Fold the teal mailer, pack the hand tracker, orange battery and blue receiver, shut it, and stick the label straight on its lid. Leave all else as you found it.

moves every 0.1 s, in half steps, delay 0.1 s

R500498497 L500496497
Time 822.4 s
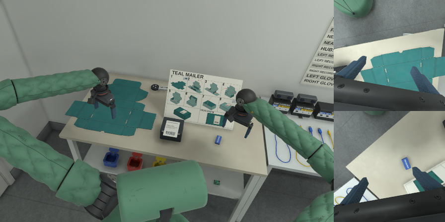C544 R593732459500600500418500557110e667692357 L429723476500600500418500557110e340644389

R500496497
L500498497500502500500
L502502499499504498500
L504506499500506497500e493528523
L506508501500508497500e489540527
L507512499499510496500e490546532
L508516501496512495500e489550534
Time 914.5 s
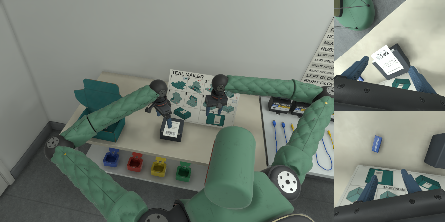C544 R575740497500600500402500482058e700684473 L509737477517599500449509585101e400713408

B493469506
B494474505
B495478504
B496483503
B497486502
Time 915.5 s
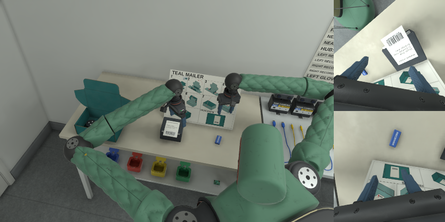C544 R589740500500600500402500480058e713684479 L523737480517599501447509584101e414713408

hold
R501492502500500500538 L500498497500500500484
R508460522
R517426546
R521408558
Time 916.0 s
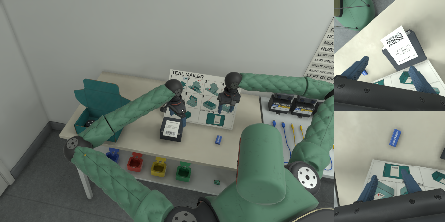C544 R590735504500600500402500480070e714682478 L523737480517599501447509584088e414713408

R521408558e494478499
R522406559e490472500
R522406559e485472504
R522408562e482474507
R522414565e478476511
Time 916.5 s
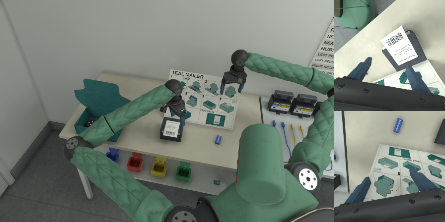C544 R596712520500600500402500480096e713676477 L523737480517599501447509584085e414713408

R521430576e473482514
R518450589e465484521 L507498496500504500500
R514488597 L546514496503520503500
R514516602502502499500 L590530496504540507500
R511536602 L614542497505550509500
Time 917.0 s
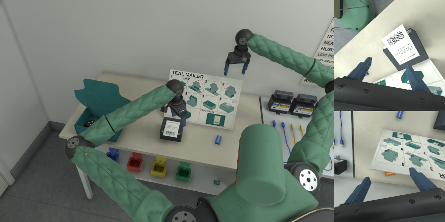C544 R601700542500600500402500480096e707673480 L529739479516599500455507589085e420715415

R508544599e457510533 L616540496505552509500
R506552593e457512533 L616540493505552509500
R503562583e457518533 L615540492505552509500
R499578565e464528529 L616540493505552509500
R497594547 L616540496505552509500
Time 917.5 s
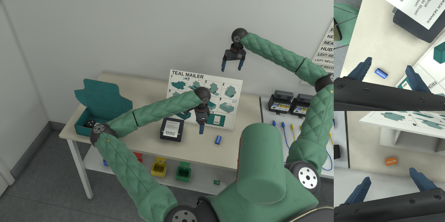C544 R603714567500600500402500481096e699677487 L559750479506600498500502600085e443717435

R493604523501500502500 L614540497506552508500
R492610506e488544517 L608538497505550506500e601506554
R492610496e491544515 L570522494504532505500
R491606495e487540516 L526504497
R488608494e483542517
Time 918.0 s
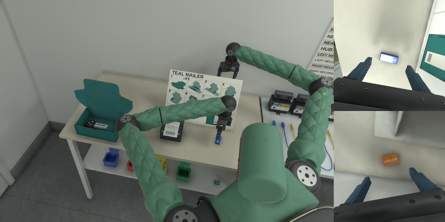C544 R602742572500600500402500481096e698686489 L583759479499600500537500593085e462717446

R488602494
R495566497
hold
hold
hold
